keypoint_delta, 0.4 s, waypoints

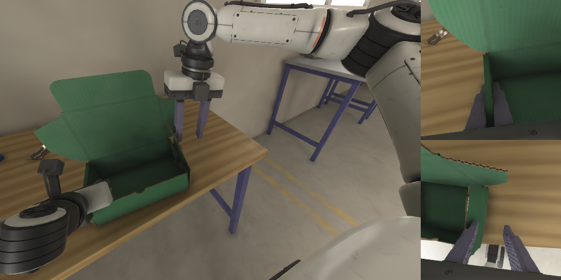R -59 271 359, -17 99 -2, 89 16 43, 50. L -324 384 269, -37 59 72, 89 -1 46, 9. Base. Camera 408, 0 63 78, 100 0 0

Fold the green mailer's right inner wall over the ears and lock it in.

R444526455502513537549487558 L500505500491495498507495507 B500500500
